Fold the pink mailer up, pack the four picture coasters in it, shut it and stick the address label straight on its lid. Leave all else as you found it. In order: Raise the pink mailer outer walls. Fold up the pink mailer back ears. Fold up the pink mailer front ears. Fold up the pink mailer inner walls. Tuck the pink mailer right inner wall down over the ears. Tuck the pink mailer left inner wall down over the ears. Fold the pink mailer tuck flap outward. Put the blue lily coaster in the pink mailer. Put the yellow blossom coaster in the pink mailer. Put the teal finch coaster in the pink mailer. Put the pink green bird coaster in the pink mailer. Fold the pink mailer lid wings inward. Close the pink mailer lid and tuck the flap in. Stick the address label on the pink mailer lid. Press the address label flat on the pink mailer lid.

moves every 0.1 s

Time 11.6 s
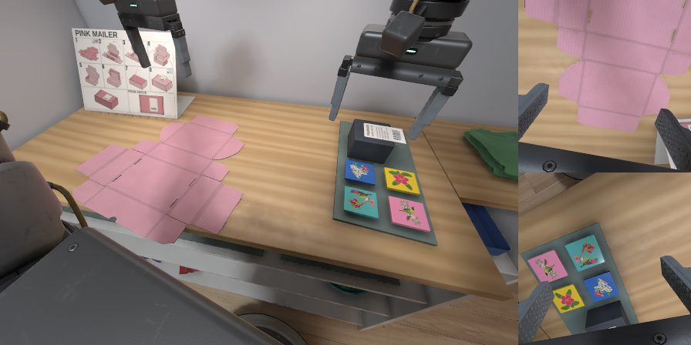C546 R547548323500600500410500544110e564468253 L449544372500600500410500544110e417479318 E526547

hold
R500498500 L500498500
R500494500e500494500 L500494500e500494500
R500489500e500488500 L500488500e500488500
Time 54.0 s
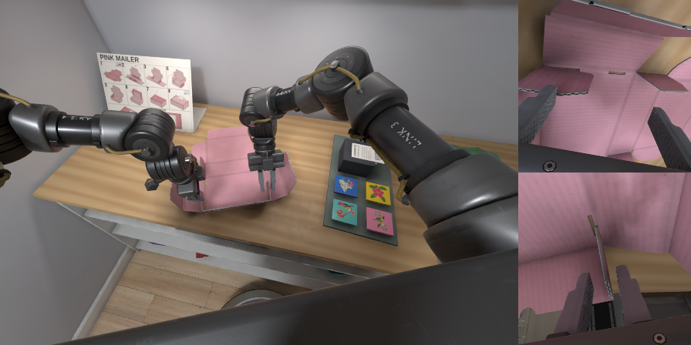C552 R509644346508588453599500517025e542551342 L452638345503593537483464592094e395550313 E490553

R495462535523499504510 L498510509
R492477549520500505500 L498510511
R489493561517500505503 L497511512
R489505567514500505500 L498512512
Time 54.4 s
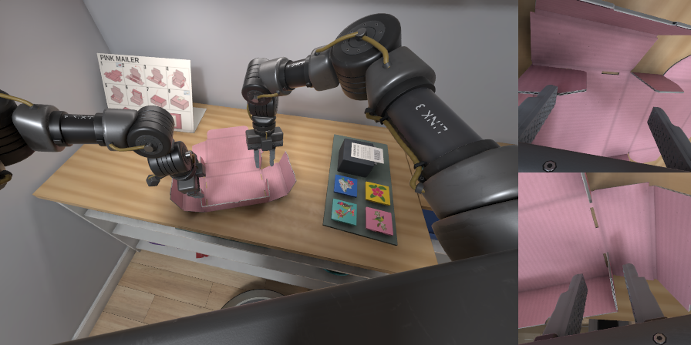C552 R505636366502598478598502518038e547540343 L452638349502593537484464592094e395551313 E490553

R488507567513500505500 L498512510
R491506558512500504500 L499511505
R493504544510500503500
R496503526506500502500
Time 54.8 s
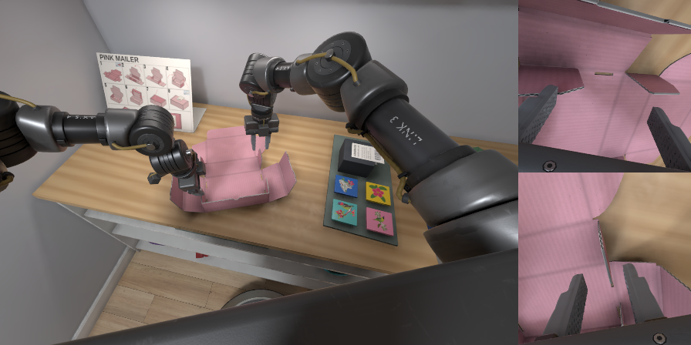C552 R502638387496600493598505518038e538546341 L451639351502593537484463592093e395552313 E490553

hold
hold
hold
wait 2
R499500501
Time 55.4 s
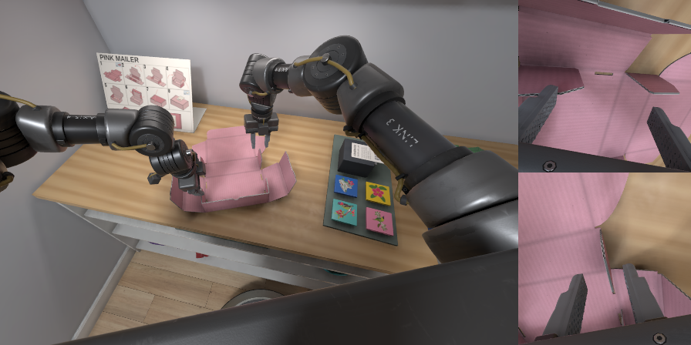C552 R502638388496600494598505518038e537547341 L451639351502593538484463592093e395552313 E490553

R499501501
hold
hold
hold
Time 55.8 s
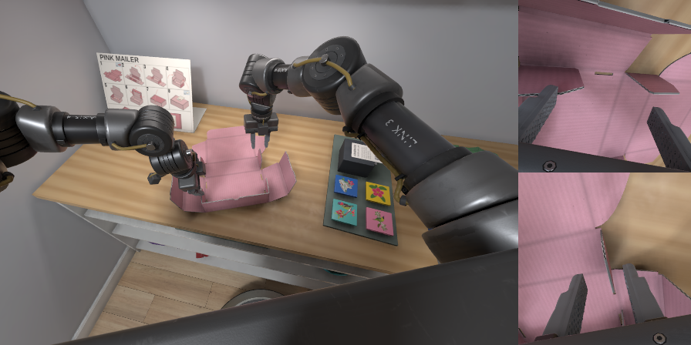C552 R502639388496600494598505518038e536547341 L451639351502593538484463592093e395552313 E490553

R499518500500500500493e495520499
R498535500500501500486e490535496
R498545499
R499538501500500500476
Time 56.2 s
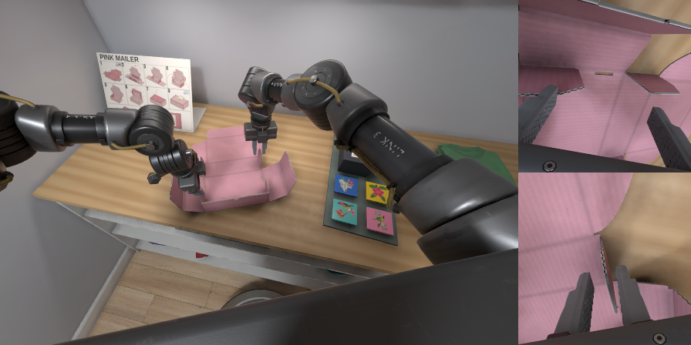C552 R501649388496600494598505517024e533557339 L451639351502593538484463592093e395552313 E490553

R499524500
hold
hold
R500503500501501500500
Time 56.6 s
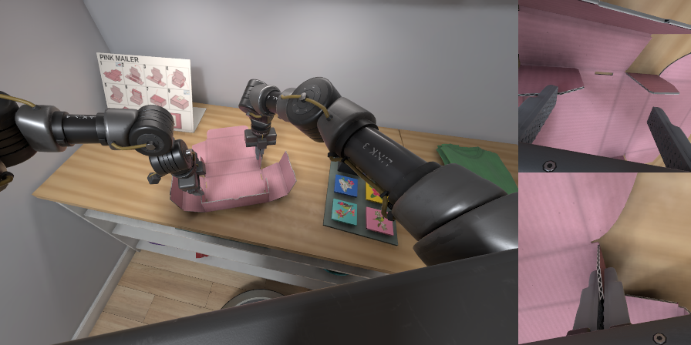C552 R501655388496600494598505518002e531563338 L451639351502593538484463591093e395552313 E490553

R501502498506501501500
R501500497513500502500
R500497495521500503500e564489517
R500494493525500503500e559494511
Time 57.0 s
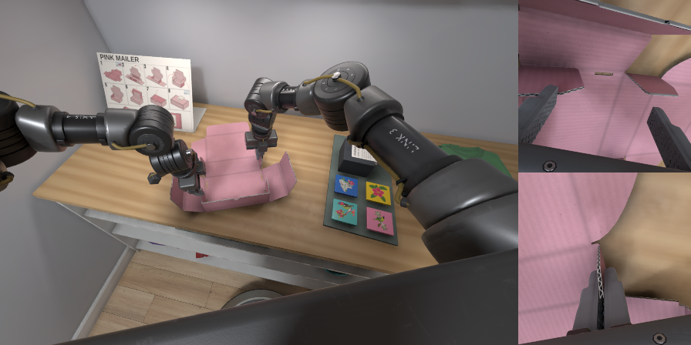C552 R502654387495599510598503518003e546557343 L452639351502593538483463591093e395552313 E490553

R500494491528500504500e550500506
R501494490531500504500e536502503
R501495489532500505500e524506501
R501496488532499506500e514510500
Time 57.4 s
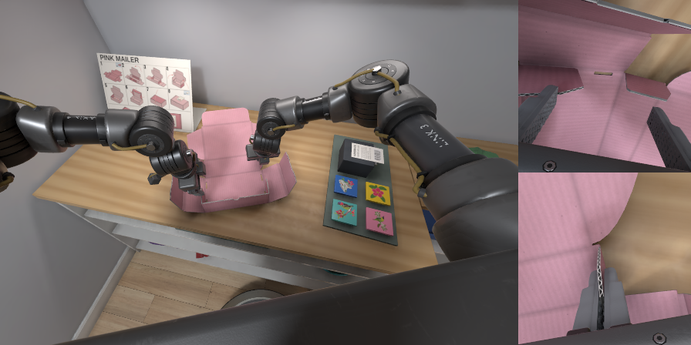C552 R502650383490586551598501518003e561558345 L451639351502593538484463591093e395552313 E490553

R501498488528499506500
R501499489525499505500
R500501492516500503500
R500502497507500501500
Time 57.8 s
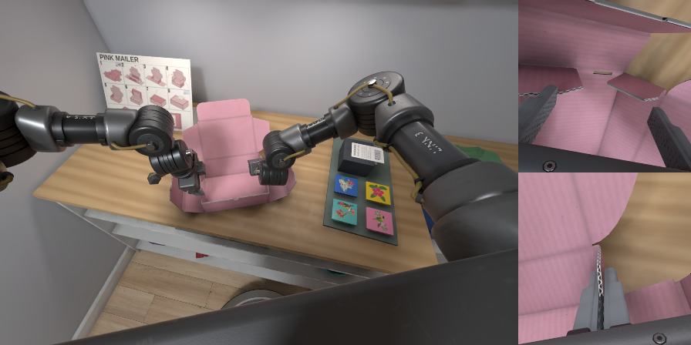C552 R502648379485563576598501518002e562564344 L451639351502593538483463591093e395552313 E490553

hold
hold
L499508502498499500517
L498508505494499500513
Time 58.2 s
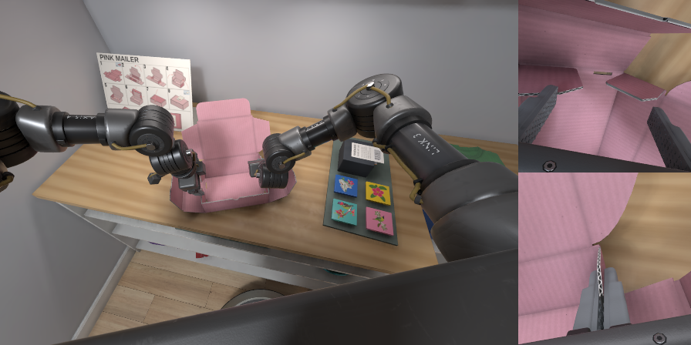C552 R503648379485562577598501518002e562564344 L451639352502593536483465592094e395552314 E490553

L498511504490499499500e506502502
L499513502488499498510e505501503
L500515499488500498500e505506502
R499503500500500500523 L500513499490500498500e505508502
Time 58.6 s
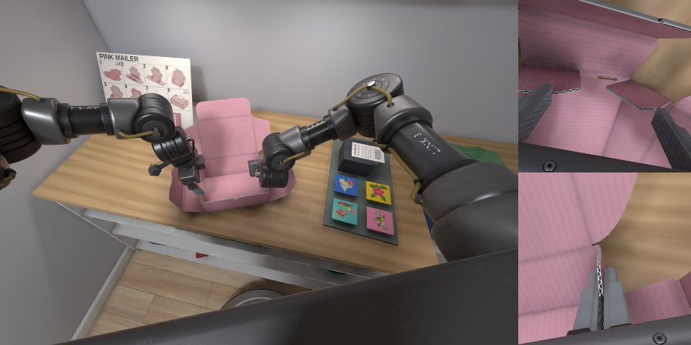C552 R503648379485562577598501518002e562564344 L451641353504598521481480596103e397551314 E490553

L500511498494500499500e503507501
Le502505501
hold
hold
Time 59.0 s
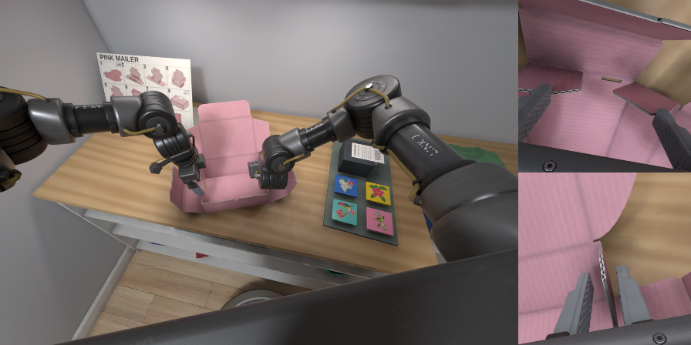C552 R502649378485562577598501518025e562565344 L451642353505598517481485597104e398552314 E490553

hold
R500497499499500500503 L500509497500500500495
R501485491494500499500e504492501 L500510497
R504471483489500498500e506482502 L500511495500500500484
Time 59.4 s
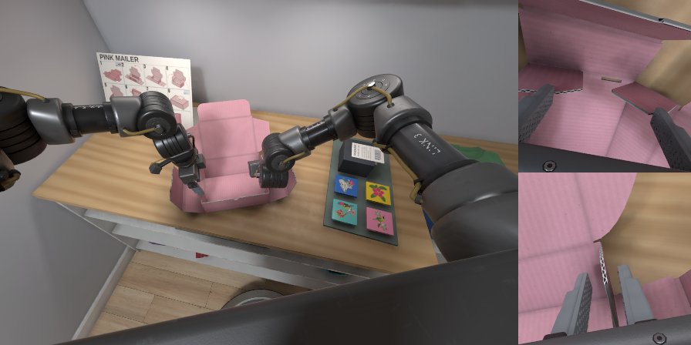C552 R503647377485564575598501518028e563563344 L451642353505598518481484597099e397552314 E490553

R512461478484500501500e520468502 L501511494
R523460478481500505505e543463500 L501511493499500500486
R536465483479499511500e579471492 L501511492497501500500
R546473489479498517509 L501511493496501500487
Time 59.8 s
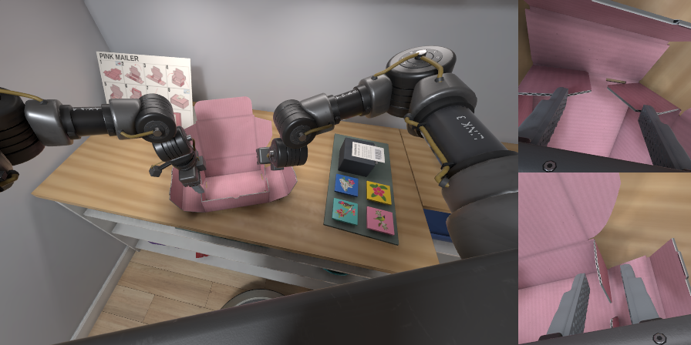C552 R511631368480579558598512518033e580550344 L452642351506598518481483597074e397552314 E490553

R553483499482497522500 L502511492494501500500
R555494507485497524509 L502511494493501499487
R554504514488497525500 L502512493490501498500
R550514516491498525500 L500512495488500498492
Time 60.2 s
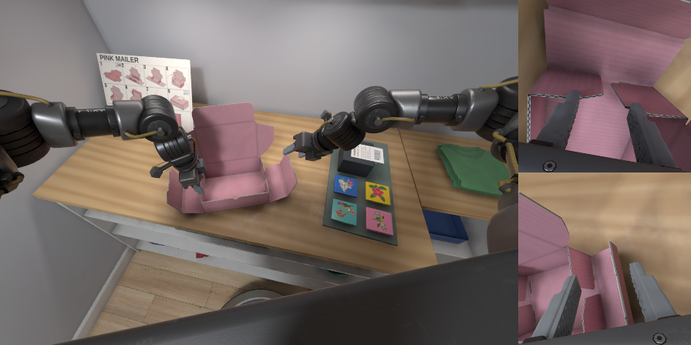C552 R531628370453579539588545515051e621556326 L452644348507599509482493598049e397554315 E490553

R539530515495499523500 L500513494485501498500
R524543512499501519500e520532474 L500512496485501498500
R506547506500501513500e502532490 L499511497489501498500
R493541502500501508500e493526500 L499511499
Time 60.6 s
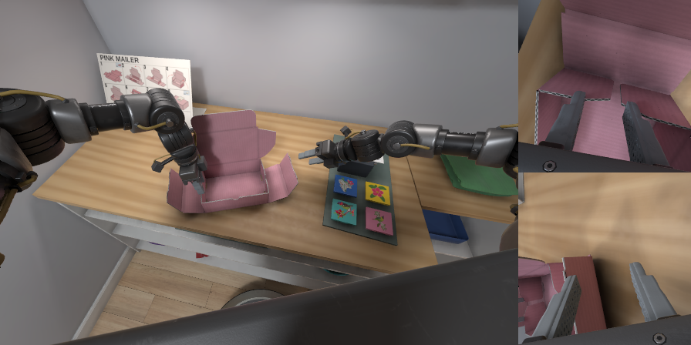C552 R542644374433565535572568513051e631571314 L452645346510599490484512598040e402555317 E490553

R490525500e493517502
R494511500
R499502502500500500500
hold
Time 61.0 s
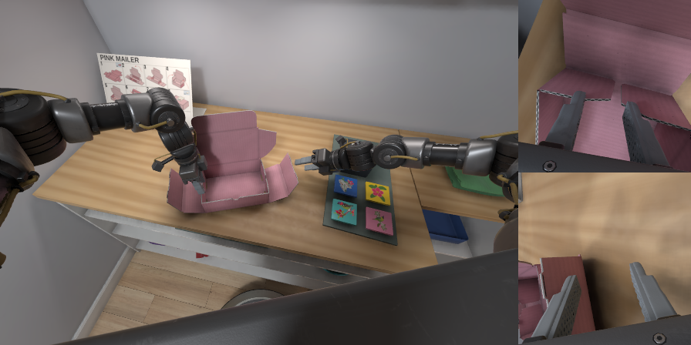C552 R540649373432564536571569513051e630573315 L452645347511599490484512598040e403555317 E490553

hold
R485501500500500500504
R470500499500500500509
R458498496
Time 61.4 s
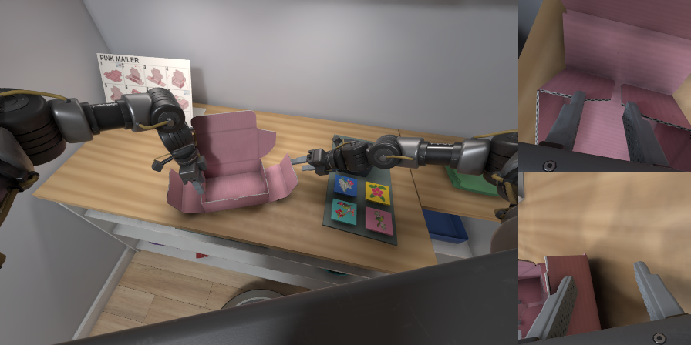C552 R535648373431563536571570513060e627574317 L452645347510599490484512598040e402555317 E490553

R456497495499500500504
R455496493
R455494493500499499500e473503520
R456491493501499496500e470496523
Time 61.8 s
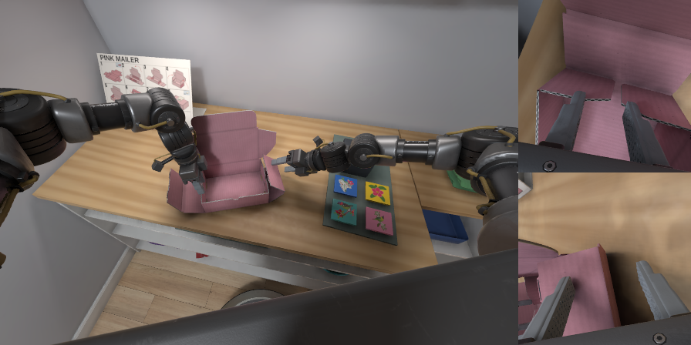C552 R517646370431563536571570513064e618577324 L452645347510599490484512598040e403555317 E490553

R458489494501500492496
R464492495502500486500
R472498497503500480490
R481503499504500478500
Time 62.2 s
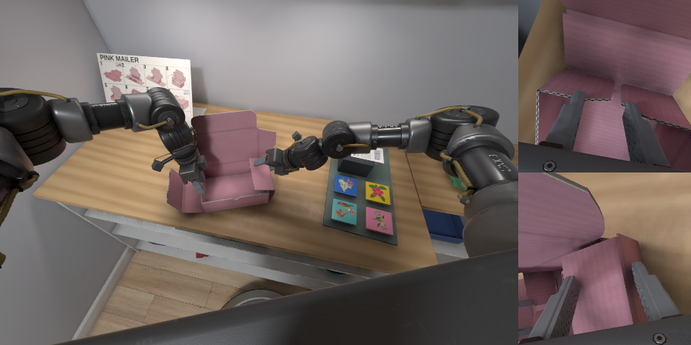C552 R503642367443573537582556515055e602572335 L452645347510599490484512598040e403554317 E490553

R488507500504500477495
R495512502505501478500
R498516503507501479492
R500519504508501481500
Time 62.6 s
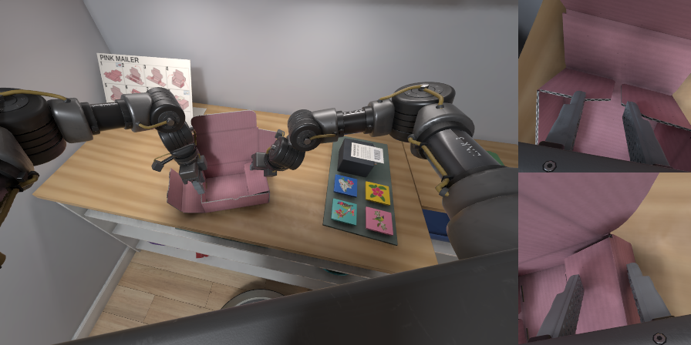C552 R500645367468584545595527517043e581565343 L452645347510599490484512598040e403555317 E490553

R501519504507501485488
R503517504506501488500
R503515502505500491490
R505513503504500492490
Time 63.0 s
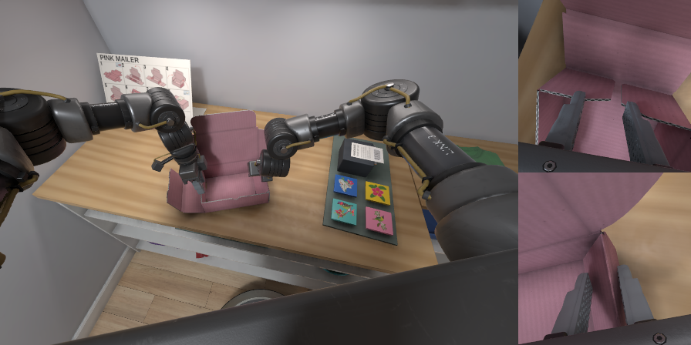C552 R502650368484583554598507518025e568566344 L452645347510599490484512598040e403554317 E490553

R505511502503500493490e484501500
R506512503502501494490
R506512503500501495490
R505510503499500497491
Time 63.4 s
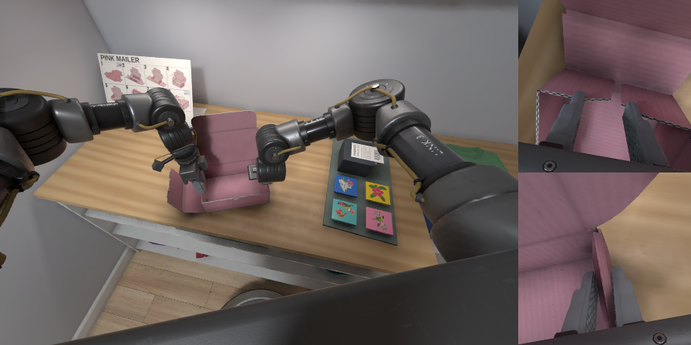C552 R504652369491581558598498518014e563566344 L452645347511599490484512598040e403555317 E490553

R503510502498500498492
R502511502499500498493
R502513502499500498494
R501514502498500498495
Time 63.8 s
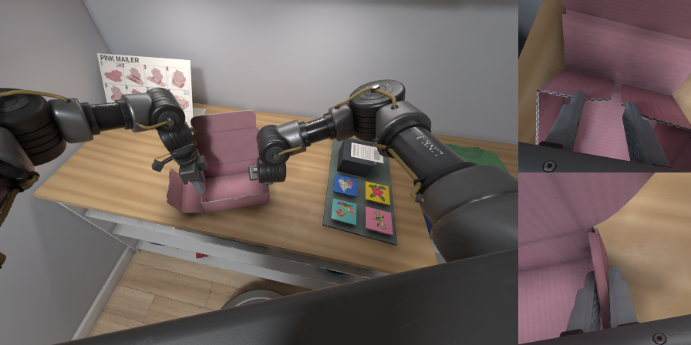C552 R504652369490581558598498518010e563566345 L452645347510599490484512598040e403555317 E490553

R501513502498501498495
R501513502498501498495
hold
hold
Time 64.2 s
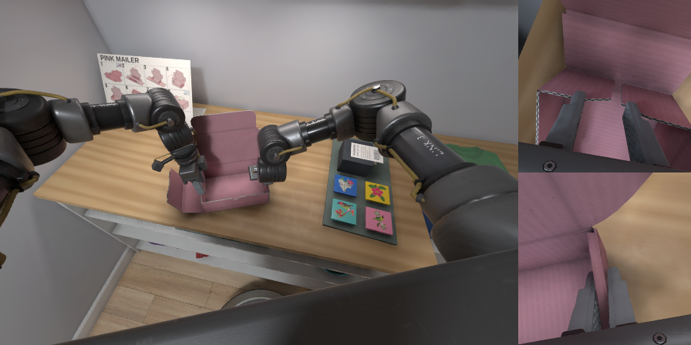C552 R504652369490581558598499518008e563567345 L452645347510599490484512598040e403555318 E490553

hold
hold
R501517502499501497507
R501521502499501495500
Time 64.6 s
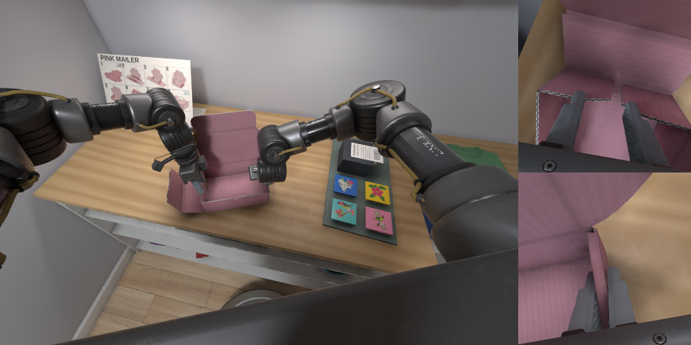C552 R504652369491581558598498518009e563567345 L452645347510599490484511598040e403555318 E490553

R502525502499501492500
R503526503500500489507
R504523503502500488507
R504522504503501488513
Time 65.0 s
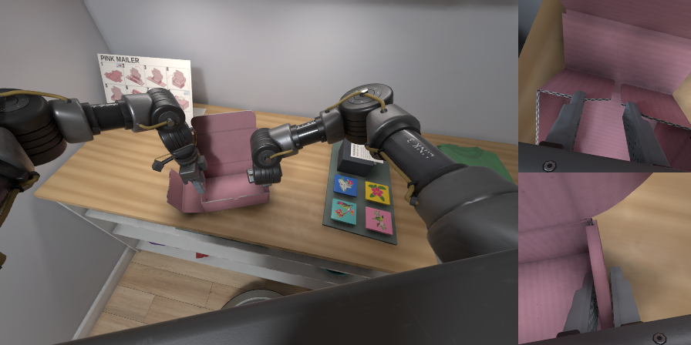C552 R505656369498582557598489519014e558568344 L452645348510599490484511598040e403555318 E490553

R504522504504502488500e468511495
R503520505505502491500e470509494
R502519505506502495500e476509494
Re481510495
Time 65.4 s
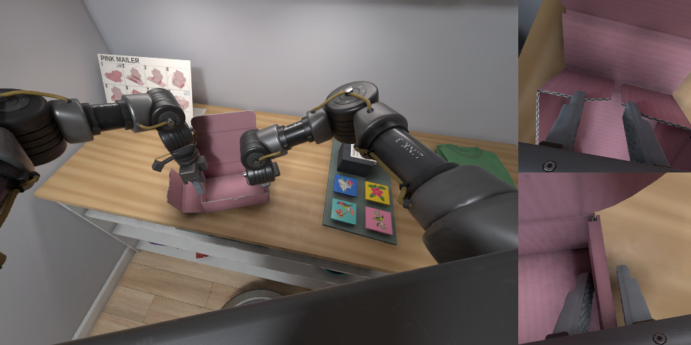C552 R506657369507583555595478521026e550567344 L452645348510599490484511598040e403555318 E490553

R501519506507503499500
hold
hold
R499512505507503505500 L499494500e499489500
